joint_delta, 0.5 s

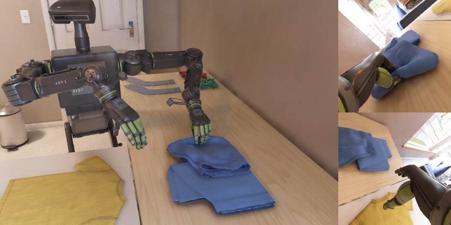R joints 95 9 -78 69 74 -70 26, 592 63 969, 0 0 -100, 82 57 0, 96, tips 15 -12 123, 21 106 124, 4 106 125, -13 107 122, -28 104 102. L joints 54 90 -74 120 33 -25 56, 465 371 817, 33 -5 -94, -93 15 -33, 4, tips 15 -29 124, 21 -49 125, 3 -48 126, -13 -48 122, -27 -49 110. Torso joints 308. Base. Camera 1402 -104 1423, -85 32 -41, 36 93 -2

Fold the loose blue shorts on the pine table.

R503498492532474492565469t500519502i500482501m500479500r500481500l501486506 L502507505506534493472554t499523500i500465500m501466500r500464500l499464500 B500500500
